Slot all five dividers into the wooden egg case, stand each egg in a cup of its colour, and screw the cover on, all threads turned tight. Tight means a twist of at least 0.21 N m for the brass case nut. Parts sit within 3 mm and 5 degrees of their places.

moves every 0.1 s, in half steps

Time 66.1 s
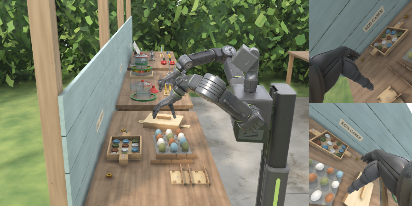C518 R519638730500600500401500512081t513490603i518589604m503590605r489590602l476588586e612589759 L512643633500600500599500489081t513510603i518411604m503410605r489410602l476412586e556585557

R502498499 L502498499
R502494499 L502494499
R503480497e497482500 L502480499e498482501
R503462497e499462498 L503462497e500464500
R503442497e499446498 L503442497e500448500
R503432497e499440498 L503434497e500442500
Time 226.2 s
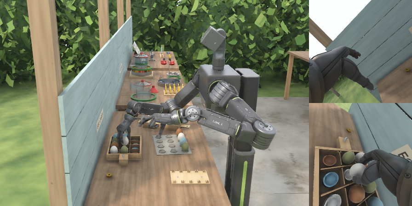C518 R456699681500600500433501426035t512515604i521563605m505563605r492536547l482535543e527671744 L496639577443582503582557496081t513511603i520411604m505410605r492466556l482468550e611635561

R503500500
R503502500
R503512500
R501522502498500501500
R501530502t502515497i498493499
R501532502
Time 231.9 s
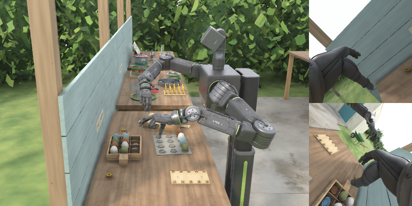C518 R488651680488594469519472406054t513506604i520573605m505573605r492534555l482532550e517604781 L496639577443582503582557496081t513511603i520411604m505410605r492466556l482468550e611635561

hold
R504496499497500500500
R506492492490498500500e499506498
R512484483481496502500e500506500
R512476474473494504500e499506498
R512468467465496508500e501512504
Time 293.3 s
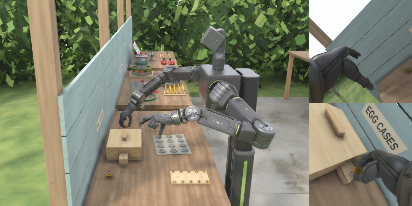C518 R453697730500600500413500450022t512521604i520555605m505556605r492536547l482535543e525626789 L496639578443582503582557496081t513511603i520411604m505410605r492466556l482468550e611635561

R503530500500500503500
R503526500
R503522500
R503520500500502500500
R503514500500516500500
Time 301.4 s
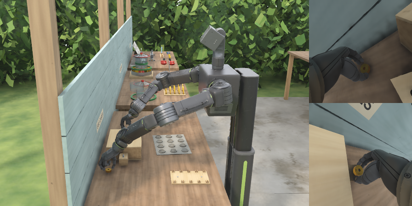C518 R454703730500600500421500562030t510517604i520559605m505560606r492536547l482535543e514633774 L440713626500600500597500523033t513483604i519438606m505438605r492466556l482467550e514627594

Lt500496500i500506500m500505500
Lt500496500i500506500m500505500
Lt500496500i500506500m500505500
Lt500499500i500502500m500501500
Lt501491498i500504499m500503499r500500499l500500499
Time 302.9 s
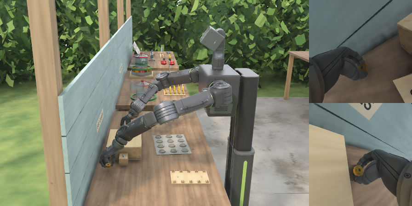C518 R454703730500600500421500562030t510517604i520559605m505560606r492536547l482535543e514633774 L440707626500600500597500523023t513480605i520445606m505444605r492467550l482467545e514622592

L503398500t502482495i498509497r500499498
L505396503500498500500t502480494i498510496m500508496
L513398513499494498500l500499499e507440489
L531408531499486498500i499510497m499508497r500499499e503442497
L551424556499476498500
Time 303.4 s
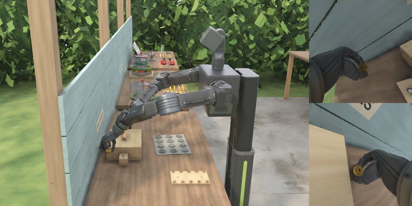C518 R454703730500600500421500562030t510517604i520559605m505560606r492536547l482535543e514633774 L441687628500600500597500526023t513480605i520445605m506444605r492465547l482465543e516611588

L571454579500464500500
L579482590500458500500
L576520585500460500500r499499500e467504561
L564552572500466500500e463514572
L545566548e470522561
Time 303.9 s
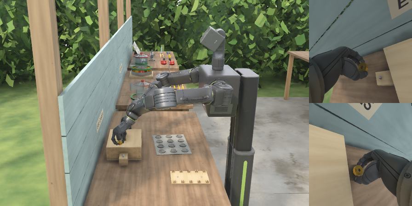C518 R454703730500600500421500562030t510517604i520559605m505560606r492536547l482535543e514633774 L455685643500600500588500548022t513479604i521445605m505444605r491464547l482465543e512608596

Ri500499501 L526566525500488500500e480524542
L513546510t501484496m500507498e489520525
Lt501487497i498508498m500506498e495514512
Ri500500499
L503502500
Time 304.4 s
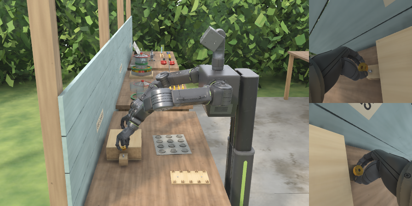C518 R454703730500600500421500562030t510517604i520559606m505560606r492536547l482535543e514633774 L458694646500600500585500553023t513480605i520445606m505444605r491464547l482465543e509611601

hold
hold
L502510499
L502522499
L500530497
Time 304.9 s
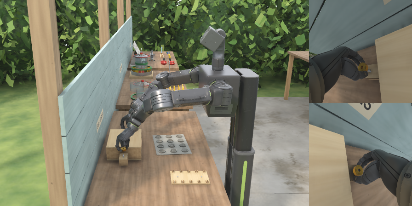C518 R454703730500600500421500562030t510517604i520559605m505560606r492536547l482535543e514633774 L458696646500600500585500553023t513480605i520445606m505444605r491464547l482465543e509612601

L500534497
L502530499
L502526499
L502522499500500500500
L502520499500502500500
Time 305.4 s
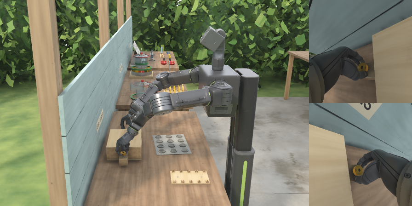C518 R454703730500600500421500562030t510517604i520559605m505560606r492536547l482535543e514633774 L457702646500600500585500553023t513480605i520445606m505444605r491464547l482465543e509616602

L504514499500514500500
L504508499500528500500e504498489
L503502500500540500500
L503500500500546500500t502485496i499509498e511496473
L503500500500548500500t501484496e516506463
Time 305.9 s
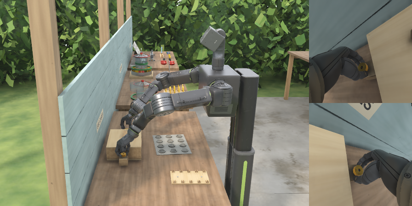C518 R454703730500600500421500562030t510517604i520559605m505560606r492536547l482535543e514633774 L457703646500600500594500534023t513480605i520445606m505444605r491464547l482465543e510616600

L503500500500548500500m501507498
L503500500500548500500i498509497
L503500500500548500500t501482495i498510497
L503500500500550500500t501481494i498511496m499509497e517500468
L503500500502548499500m499508497e517508470
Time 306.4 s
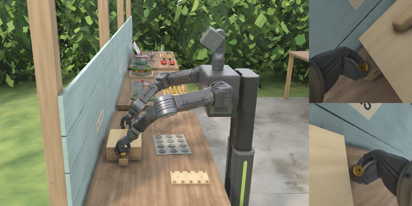C518 R454703730500600500421500562030t510517604i520559605m505560606r492536547l482535543e514633774 L457703646500600499600500505023t513480604i520445606m506444605r491464547l482465543e513617593

L503500497502548499500
L503498497501548502500
L503498497501548502500e512500480
L502498499501548502500e510502484
L502500499500548500500e510504484
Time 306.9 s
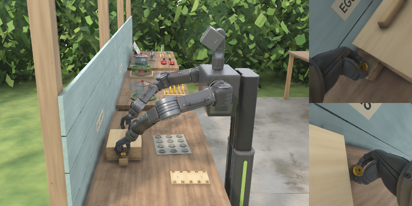C518 R454703730500600500421500562030t510517604i520559605m505560606r492536547l482535543e514633774 L458703646500600500596500472023t514479604i520445605m505444605r491464547l482465543e516617588

L503500497500548500500t500486497i499509498m500506498e507502489
L504498499500550500500t500495499i500503499m500502499e502494496
L502498499500546500500t500501500i500499500m500499500e500486500
L502498499500534500500t500501500i500499500m500499500
Lt500502500i500499500m500498500e500502500
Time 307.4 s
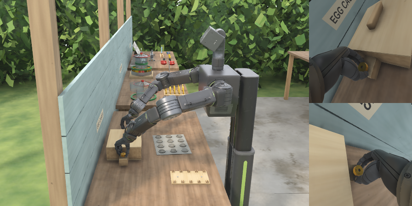C518 R454703730500600500421500562030t510517604i520559605m505560606r492536547l482535543e514633774 L458703646501600499582499443027t514481605i520442606m505442605r491464547l482465543e517616587

Lt499502500i500498500m500498500
Lt499502500m500498500
hold
Lt499500500i500498500r500501502l500501502
Lr500501503l500502505
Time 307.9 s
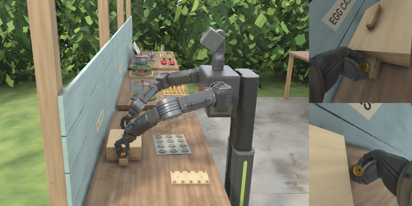C518 R454703730500600500421500562030t510517604i520559605m505560606r492536547l482535543e514633774 L457703646500600500581499441031t513483605i520440606m505440605r491465548l482466544e517616586

Ll500501503
R503498500501494502500e497490497 L503500500500494500500t500499500r500501505
R503498500500458500500e505468519 L504502502500458500500l501500501
R503498500500416500500 L503500500500416500500r500501504
R503500500500384500500i500501501r500499501l500500501 L503498500501382502500e502566512
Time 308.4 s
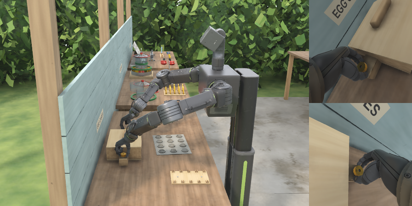C518 R453703730500600500409500540030t510517604i520559605m505560606r492536547l482535543e515630777 L458704646502600499593497463030t513482605i520439606m505440605r491466554l482467547e518620585

R504498502500366500500t501500500r500498503l501498502 L499494498501366504500r500500502l500500501
R504498502500360500500t502500500i500501500r500499505l500499504 L497494500499360506500l500500501e473546558
R504498502498364501500t502503501i500497500m501496500r500499507l500499507 L498496501498364504500t500497500i500504500m500503500l500500503e460524580
R500496503497396503500t502505500i500494500m501494500 L500496500498396504500t500495500i500506500m500505500e460504574
R498494501495442504500t501505500i500499500m500499499 L501498502498440501500t500498500i500506500m500505500
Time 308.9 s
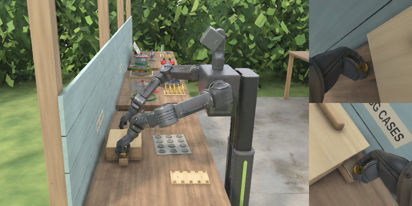C518 R454704730501600501409501459026t512520605i520558606m505558606r492534555l482533550e521622786 L457703646501600501590499544026t512481605i520443606m505443605r491466556l482467550e514628595

R500496500497510503500t501505499i500497499m500497498 L503498500498510501500t501495499i500503499m500501499l501500500e492480506
R502496499500570503500t501519494i499491497m500491496r500500499l501500498 L504498499498570501500t502478493i499509497m500508496r500500498l501500498
R502496499501612502500t503532487i498483495m499484494r500500497 L503498497500612500500t504465485i498516494m500515493
R500494497500634503500t506540478i497478491m499479490e474546456 L505498496500632500500t504460479i497519492m499519491r500500497l500500498e526460440
R499494498501642504500t506539479i496478491m499479490r500500498l500500498 L503498497500640500500t504460479i497519492m499520491l500500498
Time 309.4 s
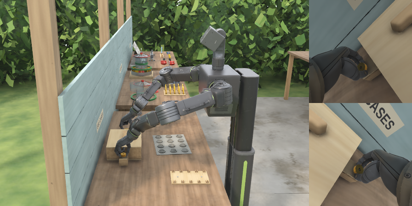C518 R454704730502600500400502509021t512523604i521557605m505557605r492534553l483533548e520627784 L458704647501600500600499494020t515477604i520446605m504443604r491466553l482467548e516623590

R499494498501638504500t504531486i497483494m500483493e446518422 L502498496500636500500t502469487i498515495m500515494
R500494500503606503500t501511497i499494499m500495498l501500500e452500433 L501496494503604503500t499490497i500505499m502505498r500500501l501500500e499448498
R500494500503560503500t500500499i501501500m501502500r500500501l500500501e465484454 L499494496503558503500t499502500i500499500m502500500l500500501e503478497
R500494500501490502500t500499500i500502500m500502500e489474493 L500496497503490503500t499502500i499498500m501499500
R501496502501430502500t500499500i500503500m500502500 L502498499501430502500t498502500i499498500m500498500l500500501
